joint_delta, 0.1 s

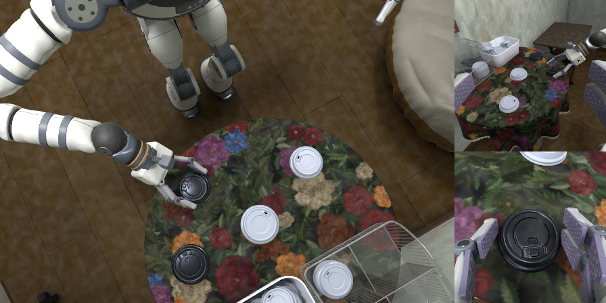R joints 66 78 123 133 46 37 23, 446 -201 726, 64 44 -63, 65 -75 13, 75. L joints 152 105 88 140 -43 -44 153, 331 190 1013, 51 -83 -22, -85 -52 -4, 120. Torso joints 341. Camera 577 -171 1663, -18 8 -98, 48 88 -1

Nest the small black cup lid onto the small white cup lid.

R545497509510564535471499 L500500500500500500500500
